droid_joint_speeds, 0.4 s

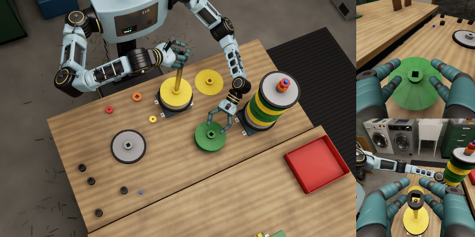R joints 93 30 -57 98 123 -68 66, 401 66 478, -12 86 -50, 99 14 0, 14, tips 19 -17 129, 19 13 129, -19 23 131, -19 -23 131. L joints 38 37 -34 75 95 -53 33, 628 160 118, 45 -74 -50, -85 -52 0, 53, tips 19 35 131, 19 -34 131, -19 -35 131, -19 35 131. Torso joints 622. Base. Camera 982 -342 1589, -29 23 -93, 44 89 8

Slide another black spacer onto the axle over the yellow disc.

[-0.01, 0.00, 0.00, 0.00, 0.00, 0.00, -0.01, 0.87, 0.000, 0.000, 0.000, 0.000, 0.000, 0.000, 0.000, 0.000, 0.000, 0.000, 0.000, 0.000, 0.00, 0.00, 0.00, -0.01, 0.00, 0.00, -0.01, 0.53, 0.000, 0.000, 0.000, 0.000, 0.000, 0.000, 0.000, 0.000, 0.000, 0.000, 0.000, 0.000, 0.000, 0.000, 0.000, 0.000]
